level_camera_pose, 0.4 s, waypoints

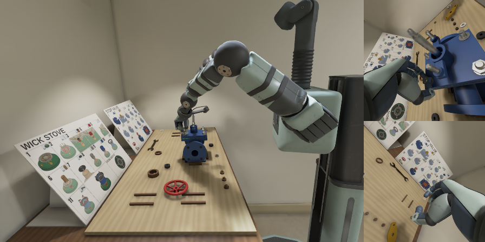R 66 118 1141, 0 100 1, -99 0 11, 16, tips 14 20 91, 14 59 92, 5 37 62, -8 34 55. L -10 273 834, 0 100 1, 44 1 -90, 6, tips 15 -26 90, 15 -51 92, 5 -38 53, -8 -36 47. Base. Camera 417, -2 24 97, 100 6 0
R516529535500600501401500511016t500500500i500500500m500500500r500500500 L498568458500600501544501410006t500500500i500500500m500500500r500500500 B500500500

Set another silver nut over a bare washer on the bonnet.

L497568458500600500545500411008t500501500i500499500
